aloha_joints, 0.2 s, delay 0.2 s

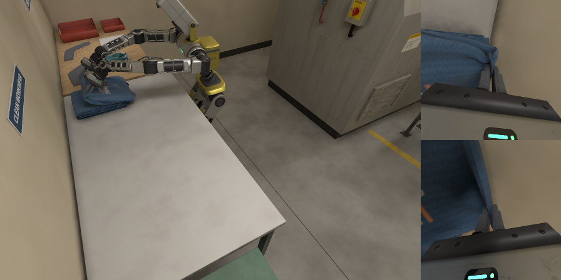R joints 93 17 -96 49 -114 44 -51, 757 -141 159, 77 8 -63, 62 6 78, 8. L joints 98 1 -110 44 65 -52 -26, 738 53 158, 77 8 -63, 63 6 78, 7. Torso joints 330. Base. Camera 474 1460 973, -25 -66 -71, -93 36 -1
[1.714, 0.014, -1.918, 0.760, 1.140, -0.904, -0.448, 0.06, 1.627, 0.299, -1.679, 0.854, -1.982, 0.765, -0.892, 0.08, 0.330, 0.000, 0.000, 0.000]

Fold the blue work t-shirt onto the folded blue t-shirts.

[1.648, -0.024, -1.952, 0.674, 1.048, -0.811, -0.388, 0.04, 1.566, 0.253, -1.693, 0.759, -2.050, 0.641, -0.860, 0.07, 0.330, 0.000, 0.000, 0.000]
